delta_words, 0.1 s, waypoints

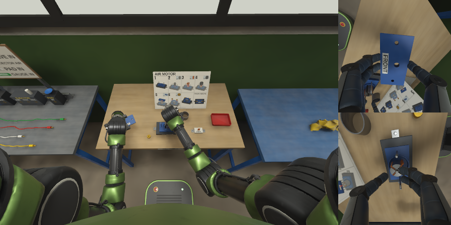R -2 810 438, -5 100 5, -3 5 -100, 25, tips 0 -23 146, 12 18 147, -12 20 147. L -281 756 396, -5 95 32, -42 -31 85, 53, tips 0 35 145, 12 -35 146, -12 -35 147. Base. Head 0 58. Camera 927, 0 85 53, 100 0 0

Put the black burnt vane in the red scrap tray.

R left 25 near 20 tipnear 2 ccw 6 tipright 2 close 9t500505500i500495500m500495500 L up 1 tipaway 0 close 15t500479495i500519496m500519496 B500500500 E497500
